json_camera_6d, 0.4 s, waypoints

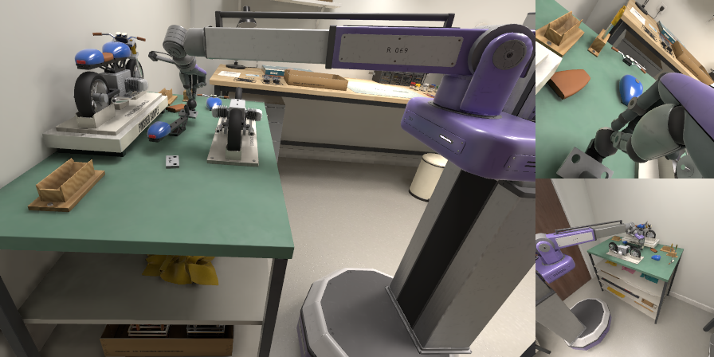R -277 -299 997, -8 79 61, 11 -60 79, 0, tips 15 42 123, 24 54 121, 6 52 123, -9 31 78, -18 32 70. Base. Camera 1201, 11 -87 -48
{"arm": {"position": [-0.277, -0.299, 0.997], "rotation": [-0.991, -0.131, 0.033, 0.106, -0.602, 0.792], "gripper": 0.000, "thumb": [0.015, 0.042, 0.123], "index": [0.024, 0.054, 0.121], "middle": [0.006, 0.052, 0.123], "ring": [-0.009, 0.031, 0.078], "little": [-0.018, 0.032, 0.070]}, "base": [0.000, 0.000, 0.000]}

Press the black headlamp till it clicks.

{"arm": {"position": [-0.277, -0.289, 1.019], "rotation": [-0.991, -0.129, 0.034, 0.091, -0.468, 0.879], "gripper": 0.000, "thumb": [0.015, 0.048, 0.120], "index": [0.024, 0.053, 0.121], "middle": [0.006, 0.049, 0.122], "ring": [-0.009, 0.030, 0.074], "little": [-0.017, 0.032, 0.067]}, "base": [0.000, 0.000, 0.000]}
